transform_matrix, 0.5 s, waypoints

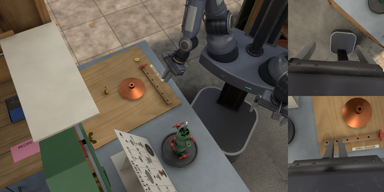R 370 -305 151, 40 -23 -89, -51 -86 -1, 12. L 413 163 301, 0 0 -100, 0 -100 0, 110. Base. Camera 1114 30 1306, -45 -27 -85, -53 85 0
right matrix: 0.763 -0.511 0.395 0.370 -0.457 -0.859 -0.229 -0.305 0.457 -0.006 -0.890 0.151; gripper: 0.012
left matrix: 1.000 0.000 -0.002 0.413 0.000 -1.000 0.000 0.163 -0.002 0.000 -1.000 0.301; gripper: 0.110
base: 0.000 0.000 0.000

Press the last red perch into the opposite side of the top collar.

right matrix: 0.692 -0.465 0.552 0.264 -0.365 -0.885 -0.288 -0.455 0.623 -0.002 -0.782 0.085
left matrix: 1.000 0.000 -0.002 0.413 0.000 -1.000 0.000 0.162 -0.002 0.000 -1.000 0.301
